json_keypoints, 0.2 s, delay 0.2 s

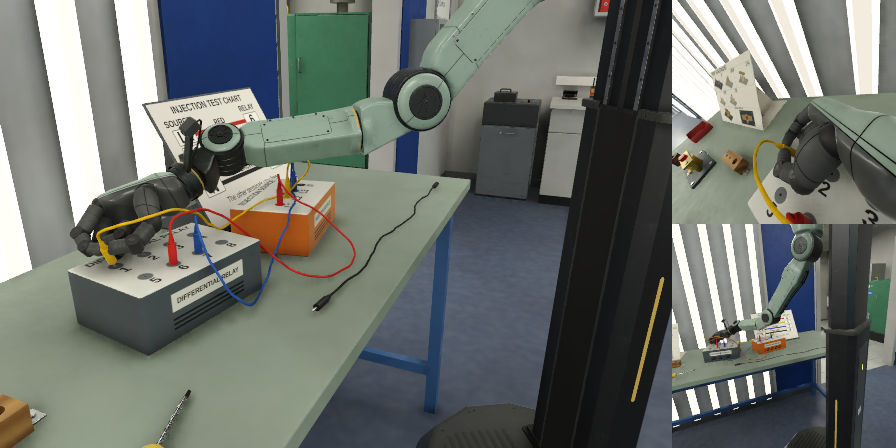R 823 223 115, 13 86 -50, 97 -21 -11, 0, tips 23 46 127, 25 70 130, 8 54 76, -13 51 68. Base. Camera 584 905 400, -11 -93 -34, -99 12 0
{"arm": {"points": [807.2, 120.4, 175.3, 813.2, 225.2, 116.3, 832.6, 221.0, 114.2], "thumb": [23.0, 45.8, 127.0], "index": [24.8, 69.5, 130.0], "middle": [8.3, 54.3, 75.7], "ring": [-13.3, 51.3, 67.5]}, "base": [0.0, 0.0, 0.000]}

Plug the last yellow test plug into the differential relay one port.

{"arm": {"points": [806.4, 114.2, 171.8, 811.9, 219.1, 112.9, 831.3, 214.9, 110.6], "thumb": [25.5, 64.6, 115.9], "index": [28.8, 48.5, 117.1], "middle": [8.3, 53.9, 75.9], "ring": [-13.3, 50.5, 68.0]}}
